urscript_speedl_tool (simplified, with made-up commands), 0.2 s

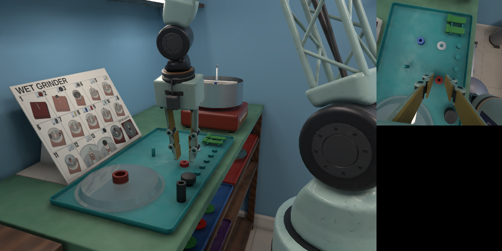R -12 359 840, 6 98 16, 94 0 -34, 38. Base. Camera 408, 0 31 95, 100 0 0

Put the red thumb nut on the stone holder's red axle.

speedl(in_tool([-0.012, 0.004, 0.053, -0.02, 0.00, 0.00]), a=5)
rq_move(200)
set_base([0.000, 0.000, 0.00])
